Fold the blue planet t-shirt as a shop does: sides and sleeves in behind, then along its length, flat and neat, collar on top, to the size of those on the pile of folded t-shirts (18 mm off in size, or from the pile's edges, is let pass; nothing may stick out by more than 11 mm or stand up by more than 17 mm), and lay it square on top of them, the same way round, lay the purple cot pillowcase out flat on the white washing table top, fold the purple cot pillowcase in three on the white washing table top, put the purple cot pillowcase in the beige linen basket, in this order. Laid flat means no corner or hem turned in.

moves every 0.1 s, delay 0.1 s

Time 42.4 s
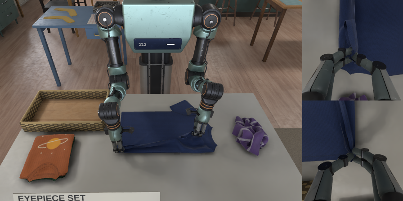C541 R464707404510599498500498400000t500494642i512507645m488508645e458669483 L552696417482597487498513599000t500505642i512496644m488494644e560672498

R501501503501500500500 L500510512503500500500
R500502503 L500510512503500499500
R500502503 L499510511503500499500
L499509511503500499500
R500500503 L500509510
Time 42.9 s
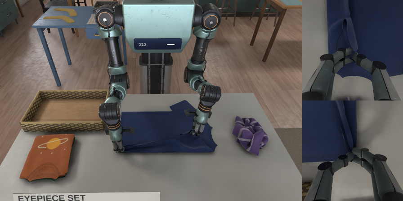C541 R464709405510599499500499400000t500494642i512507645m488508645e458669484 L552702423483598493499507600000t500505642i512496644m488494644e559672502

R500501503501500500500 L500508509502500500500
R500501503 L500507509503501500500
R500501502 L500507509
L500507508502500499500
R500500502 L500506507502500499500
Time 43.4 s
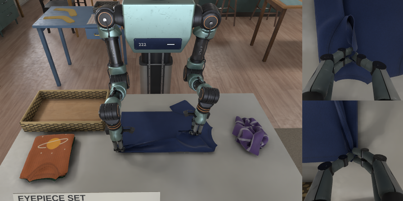C541 R464709406510599500500500400000t500494642i512507645m488508645e458669484 L552707428483599497499503600000t500505642i512496644m488494644e559672506

R500500502 L500505506
R500500502 L500504506501500500500
R500500502 L500502504501500500500
hold
hold
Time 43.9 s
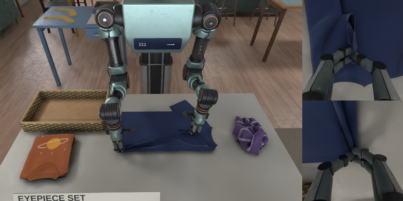C541 R464710407510599500500500400000t500494642i512507645m488508645e458669485 L552710431484599500499500600000t500505642i512496644m488494644e558672508

hold
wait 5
R500499502t500522487i500482491 L500499503i500517491m500519491
R500499504t500512493i500492495m500491495 L500500505t500489493i500507496m500509496
R500500505t500491501i500510500m500509500 L500500506t500511501i500488501m500490501
R500500506t500475503i500523502m500522502 L500500505t500526503i500474502m500476502
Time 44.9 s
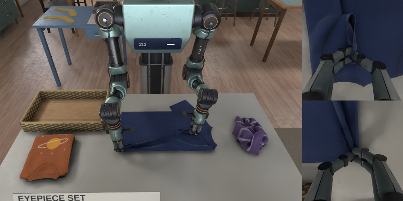C541 R464710408510599500500500400000t500494642i512508644m488508645e459669485 L552710432484599500499500600000t500505642i512495644m488493645e558672508

R500499505t500472503i500525502m500524502 L500500505t500529503i500472502m500473502
R500499505i500518502 L500500505500500501500m500480501
R500500505t500491501m500508501 L500500505t500509500i500491500m500492500
R500500506t500498500i500502500 L500499505t500502500i500498500
R500499506 L500499505
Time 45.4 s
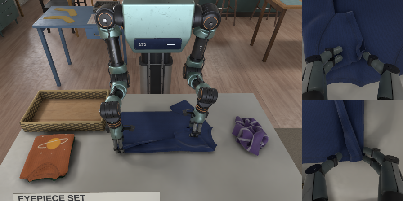C541 R464710410510599500500500400049t500466645i512532647m488532647e459670488 L552710434483599500499500600049t500534645i512468646m488468646e558672511

R500499505t500501500 L500500505
R500499505 L500500505
R500500505 L500500506
R500500505 L500500506
R500500505 L500500505500500501500
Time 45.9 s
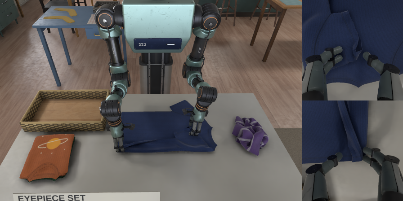C541 R464710412510599499500499400048t500467645i512532646m488532647e459670490 L552710436483599500499500600048t500533645i512468646m488468646e558671513

R500499505 L500499505
R500499505 L500499505
R500499504
hold
L500500501
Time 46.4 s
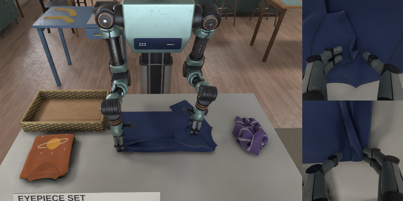C541 R464710414510599499500499400048t500467645i512532646m488532647e460670492 L552710438482598500499500600048t500533645i512468646m488468646e559671515

hold
L500500502
R499499504 L500499505
R499499508 L499499509
R499499510 L499499511
R500499510 L499499511
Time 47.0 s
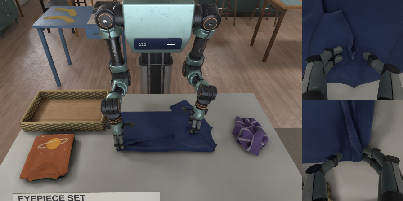C541 R464710416510599500500500400048t500467645i512532646m488532647e460671493 L552710440482598500499500600048t500533645i512468646m488468646e558671517

R500499510501500499500 L500499511
R500500510 L500499511500500501500
R499500509 L499499511
R500500510 L499499510
R500499510 L500499511
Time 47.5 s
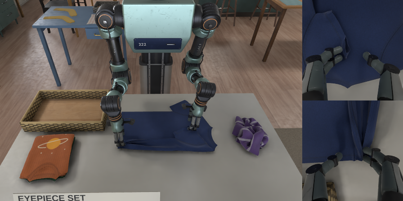C541 R464710420511599500500500400048t500467645i512532646m488532647e460671497 L552710445481598500499500600048t500533645i512468646m488468646e558670522

R500499510 L500499511
R500499509 L500499511
R500500509 L499499510
R500499509 L499499510500500501500
R500499510500500499500 L499500511
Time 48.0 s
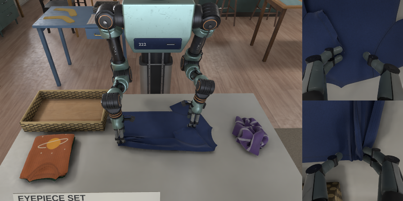C541 R464710425511599500500500400048t500467645i512532646m488532647e461671501 L552710450481598500499500600048t500533645i512468646m488468646e557669527

R500499510 L500499511
R499499509 L500499511
R499500506 L500499507
R500500503
hold
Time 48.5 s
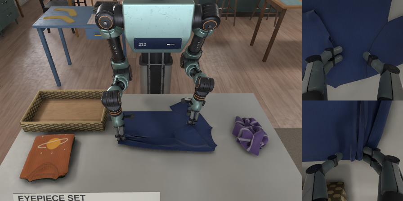C541 R464710429512599500500500400048t500467645i512532646m488532647e460671505 L552710454481598500499500600048t500533645i512468646m488468646e557667532

hold
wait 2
R500500501 L500498502
R500501500 L500497502499500500500
R500501499 L501496502
R500500497 L501495502
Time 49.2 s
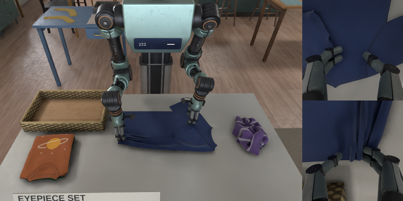C541 R464711429512599500500500400048t500467645i512532646m488532647e461671505 L552710454481598500499500600048t500533645i512468646m488468646e557667533

R500499495m500500499 L501495503499500500500
R499499493 L501495504
R499499492 L501494504499500500500
R499499492 L501494503
R500499492 L501494503499500500500
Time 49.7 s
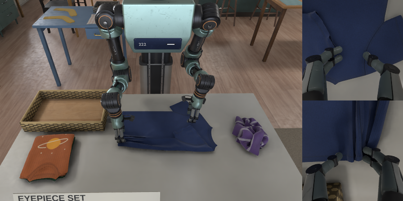C541 R464711425512599500500500400048t500467645i512532646m488531646e460672502 L552707456481598498499502600048t500533645i512468646m488468646e557666534

R500500492 L502494503
R500499491 L502494504499500500500
R500499491 L502494504499500500500
R500499491 L501494503
R499500492 L501494503499500500500
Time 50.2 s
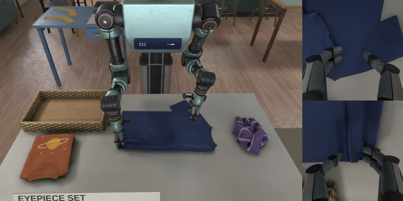C541 R464711421512599501500500400048t500467645i512532646m488532646e459671497 L553705457481598497499503600048t500533645i512468646m488468646e559666536

R499500493 L501495503
R500499493 L501496503499500500500
R500499494 L501496503
R500499495 L501496502499499500500
hold
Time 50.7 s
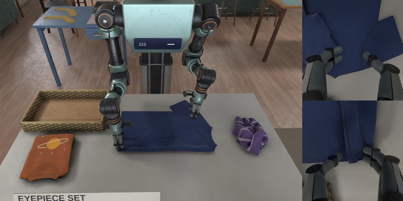C541 R463711416512599500500500400048t500467645i512532646m488531646e458671494 L554702458481598495499505600048t500533645i512468646m488468646e560665537

hold
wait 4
L500499501
R500496501e500497501 L500496501e500496500
R500490501e500491501 L500490501e500490500
R500483501e500483500 L500483501e500483500
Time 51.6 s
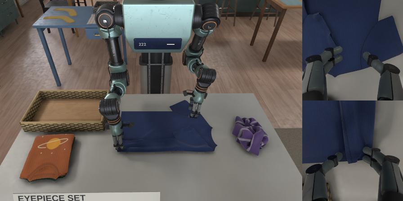C541 R463710416512599500500500400048t500467645i512532646m488532646e458671493 L554701458481598495498505600048t500533645i512468646m488468646e560665538

R500477501e500479500 L500477501e500479500
R500472501e500477499 L500472501e499478498
R500471501e500477499 L500472501e499478498
R500475500e500478500 L500475501e500478499
R500477500e500478500 L500477501e500478500
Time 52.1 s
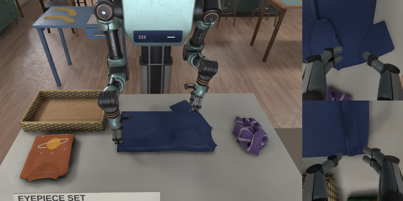C541 R463699416512599500500500400048t500467645i512532646m488532646e458661492 L554690458481598495498505600048t500533645i512468646m488468646e560655537

R500478501e500478500 L500478501e500478500
R500478501e500478501 L500478501e500478500
R500477501e500478501 L500477501e500477500
R500477501e500478501 L500477501e500478500
R500477501e500478501 L500477501e500478500
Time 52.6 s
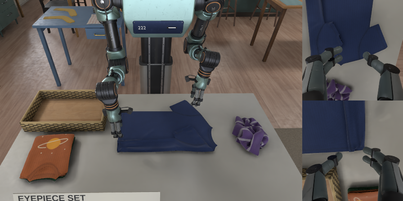C541 R463688415512599500500500400048t500467645i512532646m488532646e458649492 L554678458481598495498505600048t500533645i512468646m488468646e560644537

R500477501e500478501 L500477501e500477501
R500477501e500478501 L500478502e500477501
R500479501e500479501 L500479502e500478501
R500481501e499479502 L500482501e500478501
R500487501e499482502 L500487501e501481502
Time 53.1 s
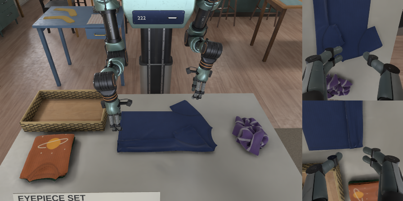C541 R463677415512599500500500400048t500467645i512532646m488532646e458638492 L554668458481598495498505600048t500533645i512468646m488468646e560632537

hold
hold
hold
hold
hold
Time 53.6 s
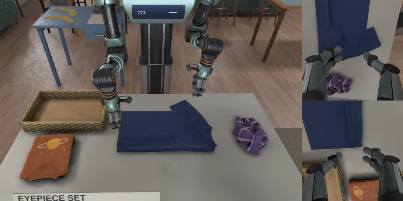C541 R463674415512599500500500400048t500467645i512532646m488532646e458633493 L554664458481598495499505600048t500533645i512468646m488468646e560628538

B494500500
B482499500
B465498500
B452497500
B442497500
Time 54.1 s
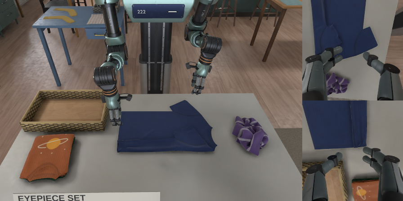C541 R463674423512599501500501400048t500467645i512532646m488532646e457633500 L554665466481598495499504600048t500533645i512468646m488468646e560627545

L499498506 B441497500
B445498500
R500501496 B456498499
B470499499
B488499500
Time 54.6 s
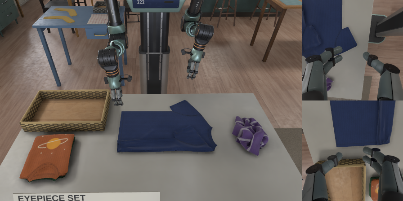C541 R461673453512599500500500400048t500467645i512532646m488532646e456633527 L552664495481598494499506600048t500533645i512468646m488468646e558628572

hold
hold
hold
hold
hold
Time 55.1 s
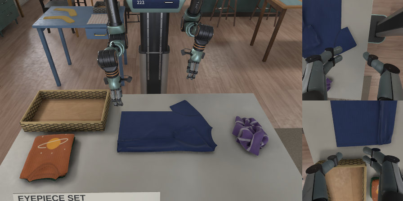C541 R461674452512599501500501400048t500467645i512532646m488532646e455633530 L552665494481598495499505600048t500533645i512468646m488468646e558628575

hold
hold
hold
hold
hold
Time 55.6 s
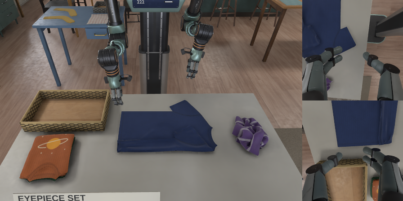C541 R461673453512599500500500400048t500467645i512532646m488532646e455633530 L552664495481598495499505600048t500533645i512468646m488468646e558628575

R500503504 L500504502
R500507506 L499509502
R501510508499500500500 L499514502500500499500
R501511508 L499515500
R501514510499500500500 L499518500500500499500
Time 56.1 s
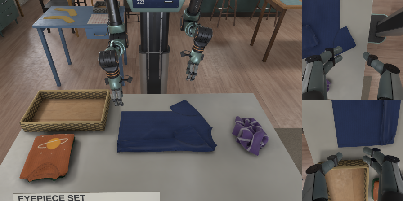C541 R461677455512599500500500400048t500467645i512532646m488532646e456634532 L552669495481598495499505600048t500533645i512468646m488468646e557627576

R501515510 L499520500499500499500
R501517512499500500500 L499522501499500499500
R501517513498500500500 L499523501
R501519514 L499524501500500499500
R502519514499500501500 L499525501499500498500
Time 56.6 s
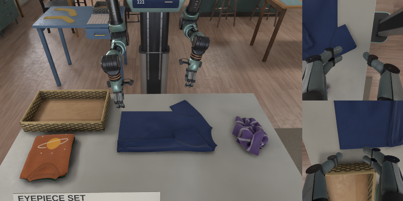C541 R462685460512599498500498400048t500467645i512532646m488532646e456634540 L551680495482598494499505600048t500533645i512468646m488468646e556626577

R502520514499500501500 L499527500
R501521514 L498527500
R500521513498500500500 L499526500500500499500
R501520512 L499525500
R501520511 L499525500499500498500
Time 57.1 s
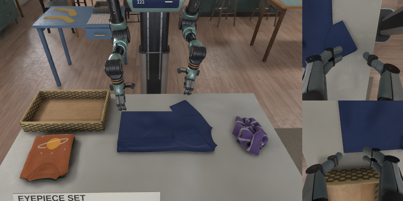C541 R462696467511599496500496400048t500467645i512532646m488532646e457634548 L550694495485599494499506600048t500533645i512468646m488468646e555626577

R501518510499500500500 L499523500
R500518509 L499522500
R500517507498500501500 L499520500500500499500
R500516504 L500518501
R501514504 L500515501
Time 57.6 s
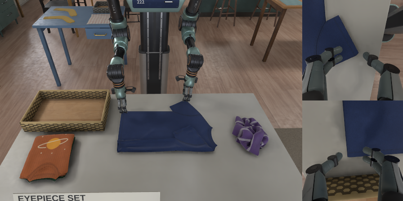C541 R463706471510599494500494400048t500467645i512532646m488532646e457633552 L550706495487599494499506600048t500533645i512468646m488468646e555627575

R500511502499500500500 L500513501499500499500
R500510502 L500511500
R500506501
L500501501
hold
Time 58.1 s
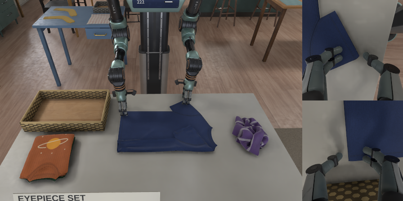C541 R463711471510599493500493400048t500467645i512532646m488532646e456633552 L550711494488599493499507600048t500533645i512468646m488468646e555628574

hold
R500500501 L500501501
R500502500 L500502500
L500502500
hold
hold
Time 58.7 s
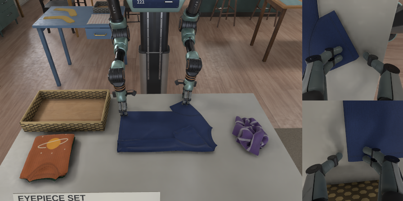C541 R463712471510599493500493400048t500467645i512532646m488532646e456634552 L550712494488599493499507600048t500533645i512468646m488468646e555628574

hold
R500501502 L500501501
R500502501 L500502501
hold
hold
R500501498t500504500i500496500m500497500 L500501498t500497500i500504500m500504500
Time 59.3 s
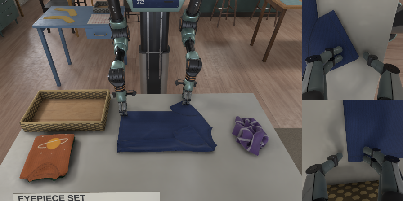C541 R463712471510599493500493400048t500467645i512532646m488532646e456634552 L550712495488599493499507600048t500533645i512468646m488468646e555628573

R500501496m500496500 L500501495t500496500m500505500
R500501494i500496500 L500502494i500504500
R500502493t500505500i500496500m500496500 L500502493t500496500i500504500m500505500
R500502493i500496500m500496500 L500502493i500504500m500505500
R500502493i500496500m500496500 L500502492t500496500i500504500m500505500
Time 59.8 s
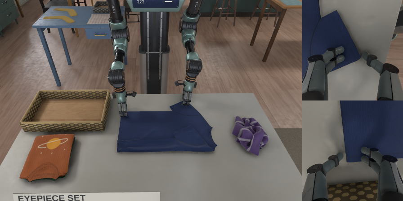C541 R463712470510599494500494400040t500470645i512527646m488527646e456634550 L550712493488599494499506600041t500531645i512473646m488474646e556629572

R500502492t500504500i500496500m500496500 L501502492i500504500m500505500
R500502492t500504500i500496500m500496500 L501502492i500504500m500504500
R500502492t500504500i500496500 L500502492t500496500i500504500m500504500
R500502493t500504500i500496500m500496500 L500503493i500504500m500504500
Rt500504500i500496500 L500503495t500501500i500504500m500504500
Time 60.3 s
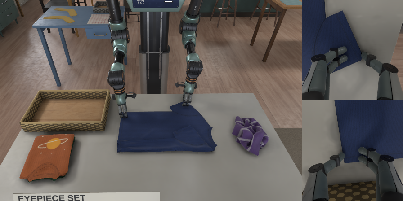C541 R463712466510599494500494400032t500473645i512521646m488521646e456634547 L550712490488599494499506600032t500529645i512479646m488481646e556630569

Rt500504500i500496500m500497500 Li500504501m500504501
Rt500504500i500496500m500497501 Li500504500m500504500
Rt500505500i500496500m500497501 Lt500501500i500504500m500504500
Ri500496500m500496500 Lt500501501i500505500m500505500
Rt500499500i500496500m500495500 Lt500501501i500505500
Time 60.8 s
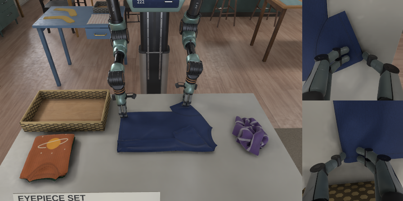C541 R463712466510599494500494400025t500475645i512516646m488518647e456634546 L550712489488599494499506600030t500532645i512484646m488485646e556630568

R500503499i500496500m500495500 Li500505500m500504500
Ri500496500m500496500 Li500505500m500505500
Ri500496500m500495500 Li500505500
Ri500496500 Li500505500m500504500
Ri500496500m500496500 Li500505500m500505500
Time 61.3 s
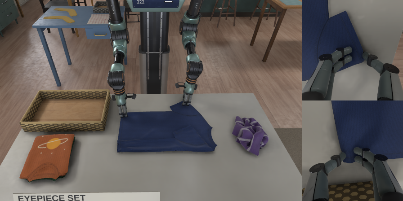C541 R463712465510599493500493400019t500475645i512511646m488512646e456634546 L550712489488599494499506600024t500532645i512490647m488491646e556630568

Ri500496500m500496500 Li500505500
Ri500496500m500496500 Li500505500m500505500
Ri500495500m500496500 Li500505500m500505500
Ri500495500m500496500 Li500501499m500499500
Ri500495500m500496501 Lt500486497i500509495m500508496
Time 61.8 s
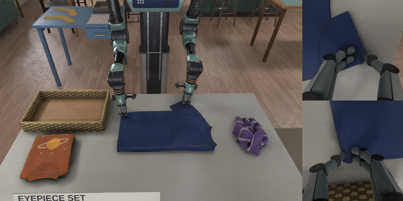C541 R463712465510599493500493400013t500475645i512505647m488506646e456634546 L550712488488599493499507600018t500533645i512498647m488498646e556630568

Lt500474492i500517490m500516491
Rm500496501 Lt500467487i500521487m500522487
Rt500507498i500495497m500496498 Lt500475489i500518490m500518489
Rt500520493i500487492m500488493 Lm500516491
Rt500530487i500479487m500481488
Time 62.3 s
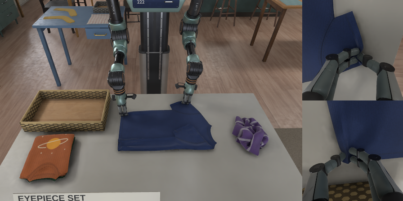C541 R463712465510599493500493400005t500477644i512499645m488500645e456634546 L550713488488599493499507600000t500518642i512507642m488506642e556630568

Rt500526487i500481488m500482489 Lt500478490m500516491
R499500501t500524488i500482489 L500500501
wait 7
R500499500 L500498500
R500497499 L500495498
R500495498 L500492496501500500500t500479491i500513492m500514492
